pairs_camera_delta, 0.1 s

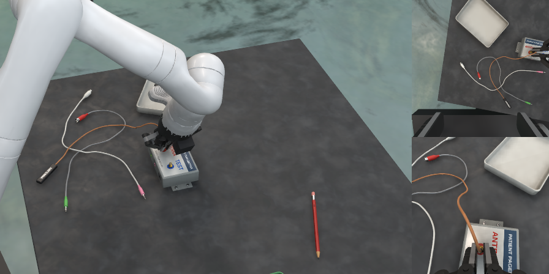R -86 12 1462, -26 34 90, 90 -26 36, 8. L -256 -289 1384, -4 74 67, 51 59 -63, 85. Camera 1903, 4 -74 -67

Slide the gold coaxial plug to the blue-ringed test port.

R: position x=+2 y=-2 z=+1 rotation rx=+1.1 ry=-9.3 rz=-9.0 grip=-3 | L: position x=+0 y=+0 z=+0 rotation rx=+0.0 ry=+0.0 rz=+0.0
